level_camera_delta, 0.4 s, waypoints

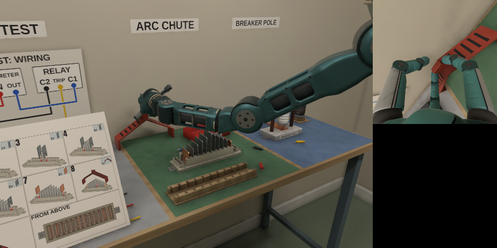R -176 365 1031, -40 56 72, 27 83 -49, 33, tips 0 -22 152, 23 13 153, -23 13 153. Base. Camera 1361, 0 38 93, 100 1 0

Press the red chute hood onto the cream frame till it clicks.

R500499500500501500472t500519491i474485484m528484483 B500500499
